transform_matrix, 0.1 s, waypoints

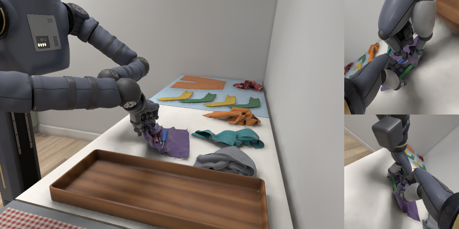R 488 -37 74, -1 27 -96, -4 96 27, 0, tips 16 41 123, 16 56 124, 7 45 63, -10 43 56, -22 42 51. L 469 26 29, 11 3 -99, -96 -26 -11, 11, tips 15 -29 125, 15 -66 126, 6 -44 75, -10 -40 66, -22 -39 59. Base. Camera 781 -744 401, -25 91 -34, 96 28 4
right matrix: -0.999 -0.037 -0.006 0.488 -0.037 0.961 0.275 -0.037 -0.005 0.275 -0.961 0.074; gripper: 0.000; thumb: 0.016 0.041 0.123; index: 0.016 0.056 0.124; middle: 0.007 0.045 0.063; ring: -0.010 0.043 0.056; little: -0.022 0.042 0.051
left matrix: 0.261 -0.959 0.106 0.469 -0.965 -0.260 0.030 0.026 -0.001 -0.111 -0.994 0.029; gripper: 0.011; thumb: 0.015 -0.029 0.125; index: 0.015 -0.066 0.126; middle: 0.006 -0.044 0.075; ring: -0.010 -0.040 0.066; little: -0.022 -0.039 0.059
base: 0.000 0.000 0.000

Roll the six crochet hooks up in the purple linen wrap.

right matrix: -1.000 -0.031 -0.006 0.487 -0.031 0.962 0.270 -0.037 -0.003 0.270 -0.963 0.075; thumb: 0.017 0.053 0.118; index: 0.019 0.042 0.119; little: -0.021 0.042 0.051
left matrix: 0.262 -0.959 0.105 0.471 -0.965 -0.260 0.030 0.028 -0.002 -0.109 -0.994 0.029; gripper: 0.000; thumb: 0.016 -0.042 0.121; index: 0.017 -0.053 0.123; middle: 0.006 -0.044 0.072; ring: -0.010 -0.040 0.063; little: -0.021 -0.039 0.057
base: 0.000 0.000 0.001
